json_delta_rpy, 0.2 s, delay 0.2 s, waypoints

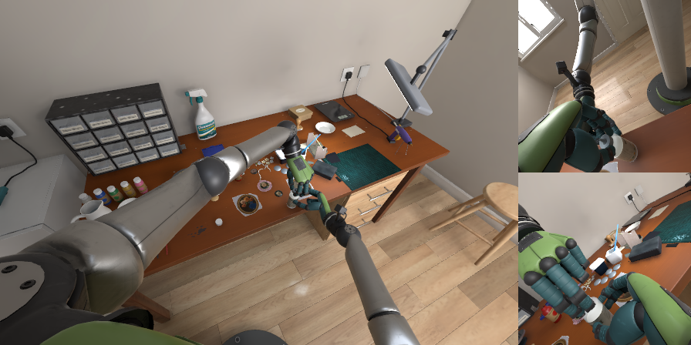R 613 96 59, 1 96 -27, 100 -1 0, 28, tips 14 25 124, 24 69 125, 6 67 125, -10 43 56, -22 42 51. L 609 112 98, -1 0 -100, 54 84 0, 14, tips 15 -31 124, 24 -58 125, 7 -63 126, -10 -43 56, -22 -42 51. Camera 122 33 702, 62 29 -73, 42 -91 0

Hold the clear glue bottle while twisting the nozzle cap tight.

{"right": {"position": {"x": -0.8, "y": 2.5, "z": 0.0}, "rotation": {"roll": 0.0, "pitch": -0.1, "yaw": 0.8}, "grip": 0.33, "thumb": {"thumb_x": 0.3, "thumb_y": -2.6, "thumb_z": 0.1}, "index": {"index_x": 0.2, "index_y": 2.7, "index_z": 0.5}, "middle": {"middle_x": 0.1, "middle_y": 2.1, "middle_z": 0.1}, "ring": {"ring_x": -0.1, "ring_y": -0.3, "ring_z": 0.0}, "little": {"little_x": 0.7, "little_y": -0.9, "little_z": 0.7}}, "left": {"position": {"x": 0.2, "y": -1.4, "z": -0.8}, "rotation": {"roll": 0.2, "pitch": -0.1, "yaw": 25.6}, "grip": 0.00, "thumb": {"thumb_x": -4.9, "thumb_y": -22.8, "thumb_z": -9.1}, "index": {"index_x": -1.2, "index_y": 6.4, "index_z": -2.1}, "middle": {"middle_x": -0.7, "middle_y": 13.6, "middle_z": -6.0}, "ring": {"ring_x": -0.2, "ring_y": -0.3, "ring_z": -0.2}, "little": {"little_x": 0.5, "little_y": 0.4, "little_z": 0.4}}}
